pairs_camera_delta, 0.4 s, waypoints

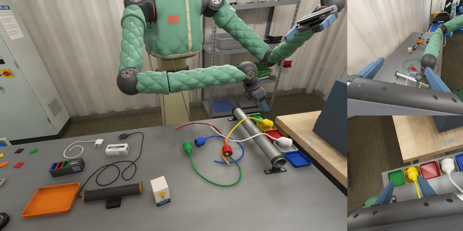R 432 -50 832, 58 66 48, 8 54 -84, 62. L 488 -314 637, -73 63 -26, -41 -10 90, 110. Camera 571, -8 -84 -54

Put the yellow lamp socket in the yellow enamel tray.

R: position x=-87 y=-76 z=+20 rotation rx=+1.1 ry=+4.2 rz=-6.3 | L: position x=+0 y=+0 z=+0
